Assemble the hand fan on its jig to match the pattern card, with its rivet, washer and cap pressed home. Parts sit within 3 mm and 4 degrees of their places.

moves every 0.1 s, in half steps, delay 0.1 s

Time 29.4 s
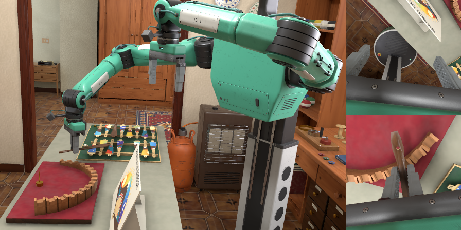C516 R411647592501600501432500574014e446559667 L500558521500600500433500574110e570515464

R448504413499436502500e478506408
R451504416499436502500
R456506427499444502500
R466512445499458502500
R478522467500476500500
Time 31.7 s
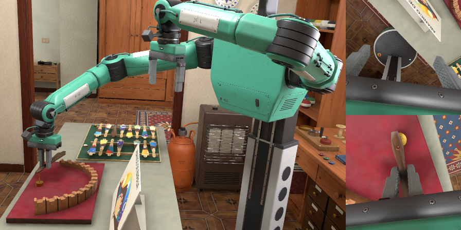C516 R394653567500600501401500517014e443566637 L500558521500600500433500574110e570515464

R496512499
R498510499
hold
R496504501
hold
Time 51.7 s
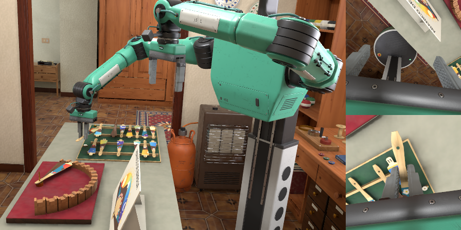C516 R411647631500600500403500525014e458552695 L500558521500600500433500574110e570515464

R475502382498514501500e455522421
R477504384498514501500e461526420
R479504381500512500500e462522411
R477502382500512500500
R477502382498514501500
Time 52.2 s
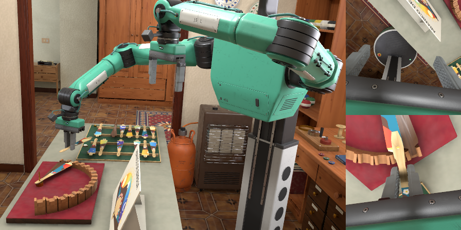C516 R405647597500600500407500537014e446558669 L500558521500600500433500574110e570515464

R477504382498514501500
R478504386500514500500
R481508405501512502500
R486516427499508502500
R489526460498504501500
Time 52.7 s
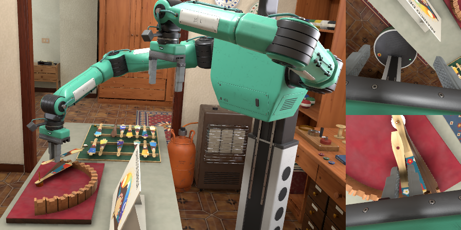C516 R400648568499600500413499549014e442564644 L500558520500600500433500574110e570515464

R493530483
R495520497
R498508499
hold
hold
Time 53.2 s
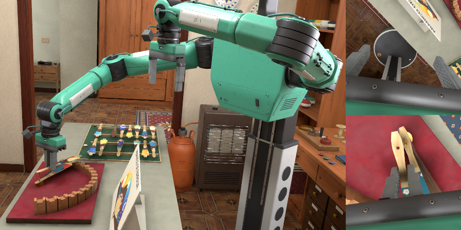C516 R400652564499600499413500550014e443566640 L500558521500600500433500574110e570515464

R488506503
R483508507
R485508506
R489506505
R492508502
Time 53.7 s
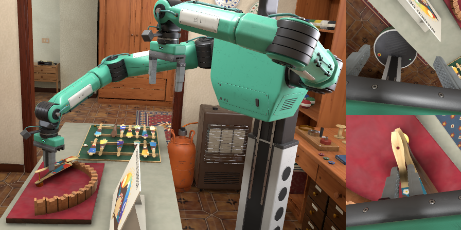C516 R397653565499600499413500550014e443566640 L500558521500600500433500574110e570515464

R496512501502502499500
R498514501
R496514501500500500500
hold
hold
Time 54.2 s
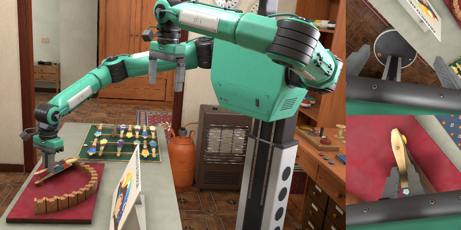C516 R397655565499600500413499550014e443568639 L500558521500600500433500574110e570515464

hold
R498516499
R498528499
R496532501
R496528501
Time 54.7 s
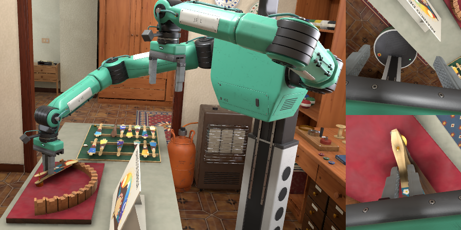C516 R397658565499600500413499550014e444570638 L500558521500600500433500574110e570515464

R498518501
R498508501500500500510
R496506501500500500508
hold
hold
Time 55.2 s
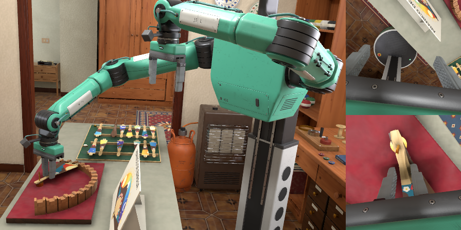C516 R397661566499600500413499550022e444571637 L500558521500600500433500574110e570515464

R498502499
R498490499
R496474501
R499454502
R505440509499498498500
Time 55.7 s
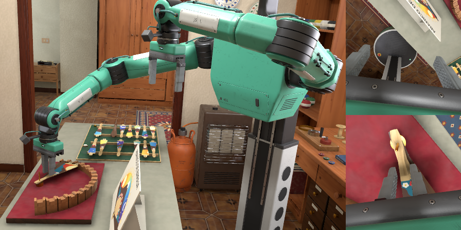C516 R397655566499600500413499550022e443567640 L500558521500600500433500574110e570515464

R515452531499496498500e491460548
R530480556502494499500e499468571
R544496581502490499500
R555502597499488498500
R561504605499488498500
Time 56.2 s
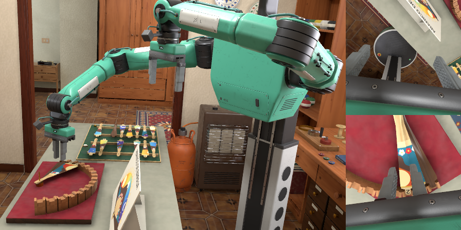C516 R407647583499600500410499544022e444560662 L500558521500600500433500574110e570515464

R562504607501488498500
R562506607501488498500
R562506607501488498500
R561506605501488498500
R561506605500488500500
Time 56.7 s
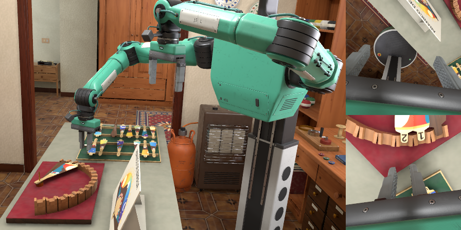C516 R425647613500600500406499533022e456553691 L500558521500600500433500574110e570515464

R561504605500486500500
R562504607501486498500
R559504606501488498500
R559504604501488498500
R561504603501488498500e575454568
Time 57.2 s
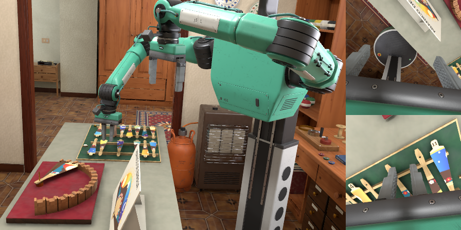C516 R443647642500600501402500521022e474542713 L500558521500600500433500574110e570515464

R561504603500488500500e582450562
R561504605500488500500e587448556
R559504606501488498500e584446547
R560504608501488498500e586444540
R559504606500488500500e583442530
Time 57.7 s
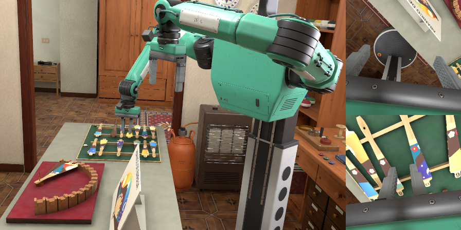C516 R461647672500600501400500509022e496528727 L500558521500600500433500574110e570515464

R561504603500488500500e582440525
R560502608501488498500e578440517
R559504606501488498500e569442509
R559506606500488500500e561446503
R556510601500488500500e548454499
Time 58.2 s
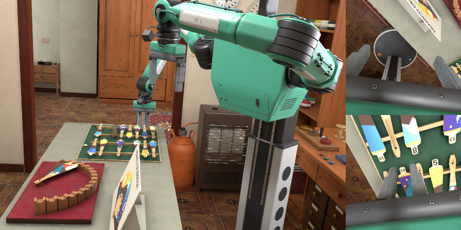C516 R479647701500600501400500497022e514514730 L500558521500600500433500574110e570515464

R551520592502490499500e529470498
R535546565502494499500e501504502
R520564540501496498500e485532506
R505558517
R498540507
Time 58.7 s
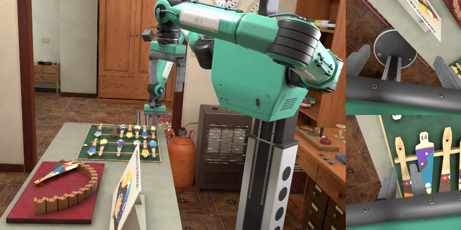C516 R488659716501600502400501491022e512517731 L500558521500600500433500574110e570515464

R498520501500500500500
hold
hold
hold
hold
hold
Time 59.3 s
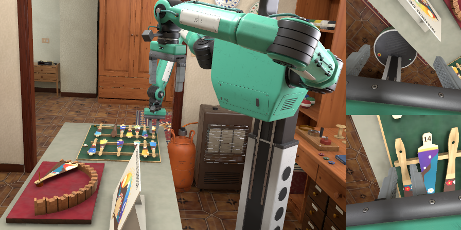C516 R488661716501600502400501491022e511519731 L500558521500600500433500574110e570515464

R497502503
hold
R497502503
hold
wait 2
R495512512
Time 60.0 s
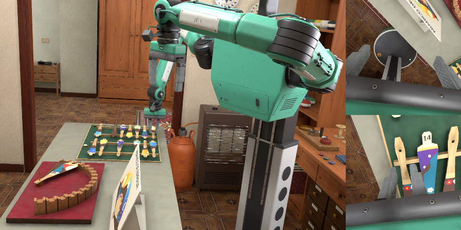C516 R488661716501600502400501491022e510519731 L500558521500600500433500574110e570515464

R495522520
R496528516
R496528509
R497518503
R496506501500500500477
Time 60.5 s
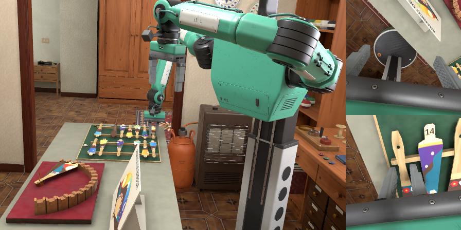C516 R488667719501600501400501491022e506523730 L500558521500600500433500574110e570515464

hold
hold
hold
hold
R496490501
R496472501
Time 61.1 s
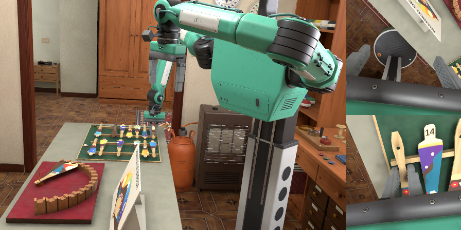C516 R488666719501600502400501491014e507522730 L500558521500600500433500574110e570515464

R495444497e542448501
R491424490500502500500e556432499
R481428468500506500500
R467446443498508501500
R450472419498510501500
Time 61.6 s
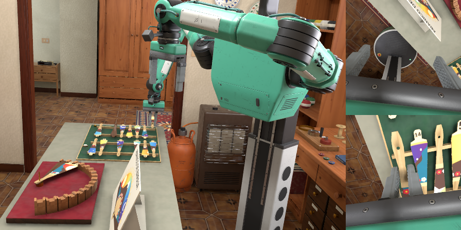C516 R484648712500600501400500495014e515509729 L501558521500600500433500574110e570515464

R441492402499514498500e485526504
R439502395499516498500e470542504
R439502395500516500500e461546501
R439502395500514500500e451548495
R441502394498514501500e442546487
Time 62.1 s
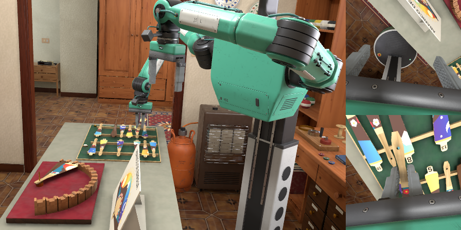C516 R468647684501600501400501509014e503521729 L500558521500600500433500574110e570515464

R439504395498516501500e436550481
R439504395498516501500e432550474
R439502395500514500500e431552468
R439502395500514500500
R439502397499514502500
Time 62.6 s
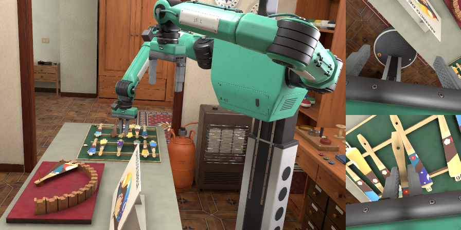C516 R451647654500600501403500524014e483536720 L500558521500600500433500574110e570515464

R441504396499514502500
R439502395500516500500
R438502393500516500500
R439504395500514500500
R439504395500514500500e438534420
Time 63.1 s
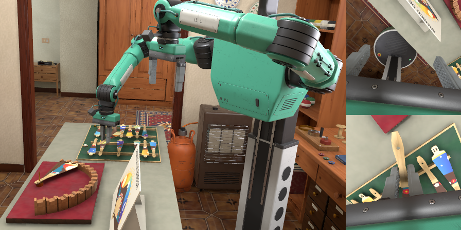C516 R435647624500600501407500537014e463549701 L500558521500600500433500574110e570515464

R439502395498516501500
R439502395498516501500
R439504397500514500500
R439502395501514502500
R439502395499516502500e464520402
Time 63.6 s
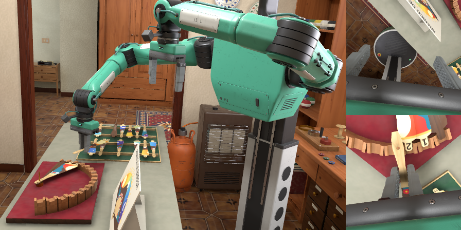C516 R419647595500600501414499551014e449558676 L500558521500600500433500574110e570515464

R439504395498516501500e469516397
R439504395498514501500e473516391
R440504399501514502500
R449510417501512502500
R462518438499508502500
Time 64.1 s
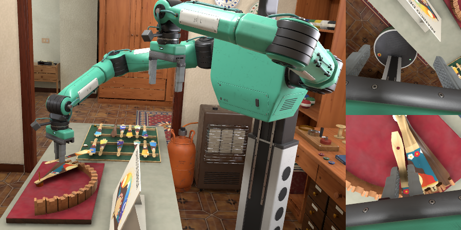C516 R404647567500600500422499562014e442564646 L500558520500600500433500574110e570515464

R476526465499504502500
R488528487498502501500
R494520500
R496510501500500500500
hold
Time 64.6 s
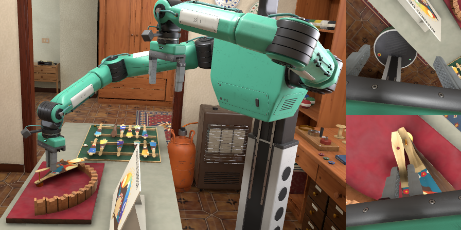C516 R401652562499600499423499564014e443567640 L500558521500600500433500574110e570515465

hold
hold
hold
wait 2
R498506499
hold
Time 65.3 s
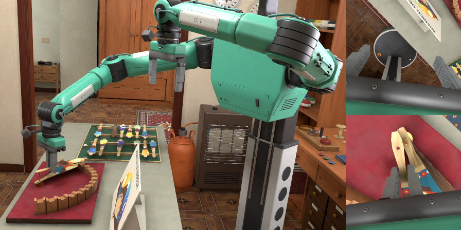C516 R401652562499600500423499564014e443567640 L500558521500600500433500574110e570515464

hold
hold
R490506507
R484508511
R486508510
R489506505502500499500
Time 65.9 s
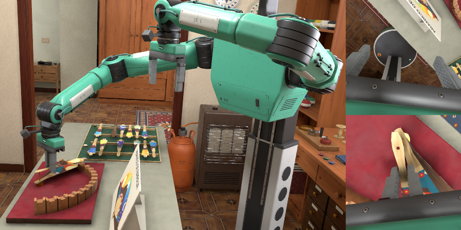C516 R399653564499600500423499564014e443567640 L500558521500600500433500574110e570515464

R494508502
R498512501
R496514501
R496514499
hold
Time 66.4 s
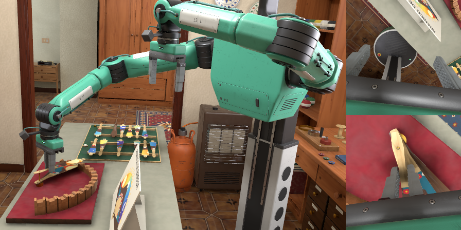C516 R398654564499600501423499564014e443568639 L500558521500600500433500574110e570515464

R498506499
hold
hold
hold
R496514501
R496524501
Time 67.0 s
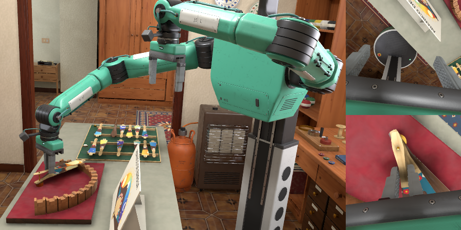C516 R398656564499600501423499564014e443569638 L500558521500600500433500574110e570515464

R498528501
R498528501
R496518501
R496508501500500500510
R496506501500500500508
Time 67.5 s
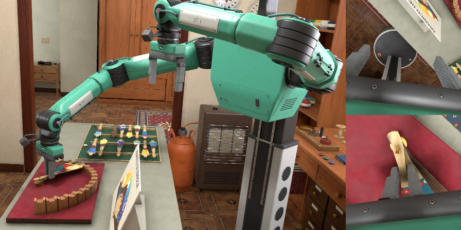C516 R398660564499600500423499564018e444571637 L500558521500600500433500574110e570515464

hold
hold
R498502499
R498492499
R496476501
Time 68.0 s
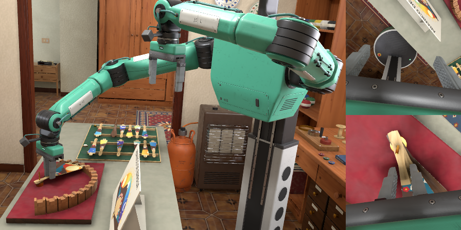C516 R399659564499600500423499564022e444570638 L500558521500600500433500574110e570515464

R499454504499502498500
R505442509499506498500
R516454529500516500500
R532478553500528500500
R548496576499542498500
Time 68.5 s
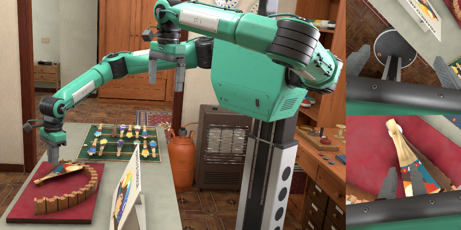C516 R403647571498600500432499573022e443564650 L500558521500600500433500574110e570515464

R559502591501552496500e514476600
R566504600501558496500
R566504600499558498500
R566506600501556498500
R566506600501556498500
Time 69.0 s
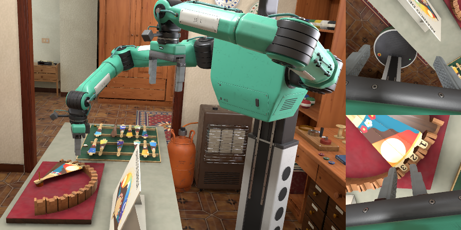C516 R421647598499600501478499598022e450558679 L500558521500600500433500574110e570515464

R566506602501558498500
R566504600499558498500
R566504602499558498500
R566506600501556498500
R566506600501556498500
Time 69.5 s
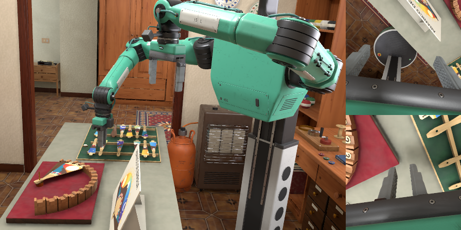C516 R440647626499600501533499594022e465549704 L500558521500600500433500574110e570515464

R563504598501556498500
R564504600501558498500
R563504598499556498500e573444560
R566504602499556498500e583444559
R565502598499556498500
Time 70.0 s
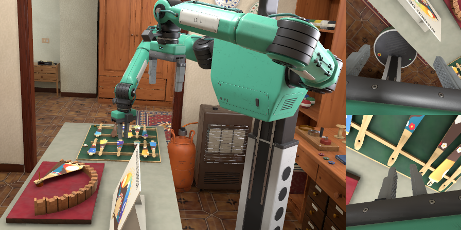C516 R459647654500600501577500563022e484534721 L500558521500600500433500574110e570515464

R564504600501556498500
R564506600501556498500
R559514591502552499500e575456529
R552526581502546499500
R534548555499532498500
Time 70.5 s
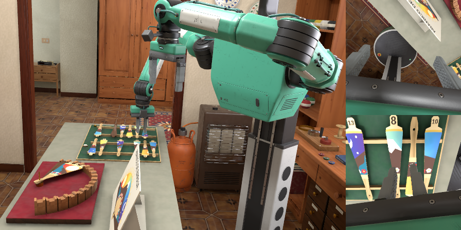C516 R477650679501600501598499517022e503522729 L500558521500600500433500574110e570515464

R517566531501518498500
R504560513
R497540505
R498520501500500500500
hold
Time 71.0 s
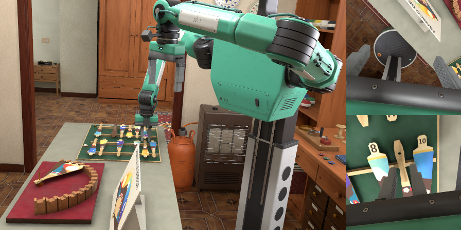C516 R480662684502600501600498509022e496528727 L500558521500600500433500574110e570515464

hold
hold
hold
hold
R494508487
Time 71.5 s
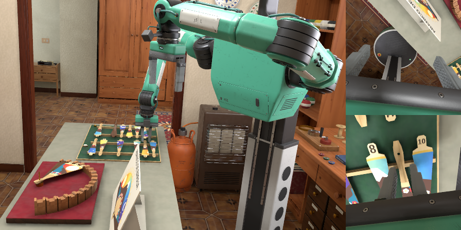C516 R480662683501600501600498509022e496528727 L500558521500600500433500574110e570515464

R495516474
R494526479
R495530489
R497520497
R498508501500500500477
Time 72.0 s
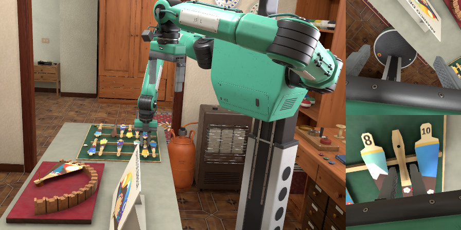C516 R479667679501600501600498509022e490533725 L500558521500600500433500574110e570515464

hold
hold
hold
R496500501
R496488501
R498472501
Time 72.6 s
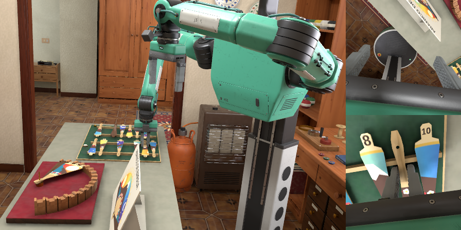C516 R479666679501600501600499509014e492533725 L500558521500600500433500574110e570515464

R497444497500498500500
R491422490500494500500
R477426469500484500500
R459446443500470500500
R444472420499456498500
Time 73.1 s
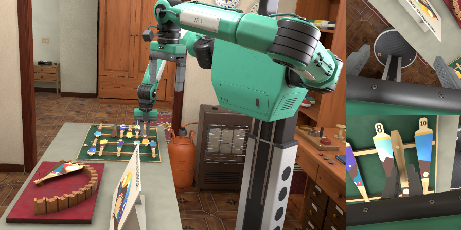C516 R476649674500600502598499518014e499525728 L501558521500600500433500574110e570515464

R433492405498448499500
R429502397498446501500
R429502397500446500500
R431502397500446500500
R432502399499446502500
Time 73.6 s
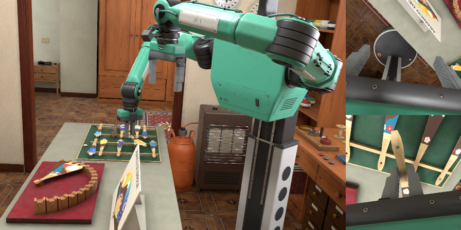C516 R458646647501600501577498563014e477539716 L500558521500600500433500574110e570515464

R431504397499446502500
R431504397498446501500
R429502395498446501500e435540425
R429502397500446500500
R429500397501446502500
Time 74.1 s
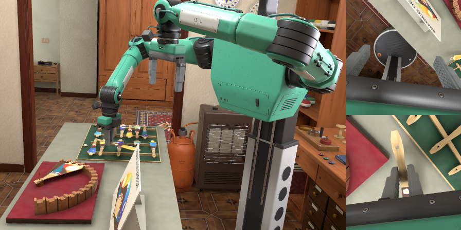C516 R439647618500600501535499594014e459552696 L500558521500600500433500574110e570515464

R431504397499444502500
R429504397499446502500
R429502395498446501500
R431502397500446500500e462514396
R431502397499444502500
